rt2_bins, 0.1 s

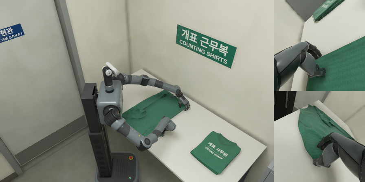R 450 10 17, -2 0 -100, -55 83 1, 45, tips 17 16 124, 26 77 125, 6 78 124, -15 77 121. L 698 326 16, 0 1 -100, -79 61 1, 45, tips 16 -16 123, 26 -77 124, 6 -78 125, -15 -77 121. Base. Camera 310 -1299 1668, -3 75 -65, 100 1 -4

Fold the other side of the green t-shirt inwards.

0 128 128 128 128 128 128 167 128 133 127 128 125 128 128 126 128 128 127 128 127 128 128 128 128 128 159 128 127 128 128 130 128 128 130 128 128 128 128 128 128 128
